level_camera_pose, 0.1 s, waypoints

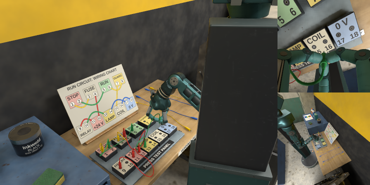R 78 642 851, -1 100 0, 98 1 -17, 7, tips 0 -12 134, 11 6 134, -10 6 134. Base. Camera 757, -2 48 87, 100 4 0
R520660463499600500598501483007t500500500i500500500m500500500 B500500500

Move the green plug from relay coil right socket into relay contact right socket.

R514651461500600500599500489008t500518485i476486473m523486474
